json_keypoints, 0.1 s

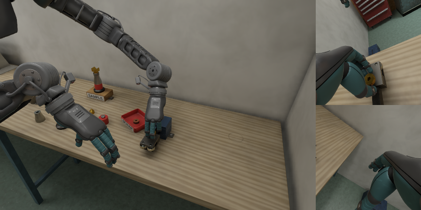R 458 -23 200, 0 0 -100, 100 0 0, 96, tips 15 -12 123, 21 106 124, 4 106 125, -13 107 122. L 503 222 80, 0 0 -100, -28 96 0, 32, tips 15 -23 124, 24 -70 126, 6 -71 126, -10 -41 63. Base. Camera 763 -307 597, -34 76 -56, 92 40 -1
{"right": {"points": [458.6, -22.9, 319.9, 400.4, -22.8, 199.9, 516.4, -22.7, 199.8], "thumb": [14.9, -12.0, 123.1], "index": [21.1, 105.7, 124.2], "middle": [3.9, 106.3, 125.3], "ring": [-12.6, 106.7, 121.6]}, "left": {"points": [502.9, 222.0, 200.2, 495.3, 247.4, 80.2, 510.1, 197.1, 80.1], "thumb": [14.8, -23.1, 124.5], "index": [23.9, -70.4, 125.7], "middle": [6.4, -70.6, 125.5], "ring": [-9.9, -40.7, 63.4]}, "base": [0.0, 0.0, 0.000]}

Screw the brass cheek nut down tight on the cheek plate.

{"right": {"points": [458.7, -22.7, 320.0, 400.7, -22.8, 200.0, 516.7, -22.7, 200.0]}, "left": {"points": [502.0, 220.4, 200.4, 485.1, 239.8, 80.2, 519.4, 199.9, 80.5], "thumb": [14.7, -23.5, 124.6], "index": [24.0, -70.0, 125.7], "middle": [6.4, -70.7, 125.6], "ring": [-9.9, -40.3, 65.6]}, "base": [0.2, 0.0, 0.000]}
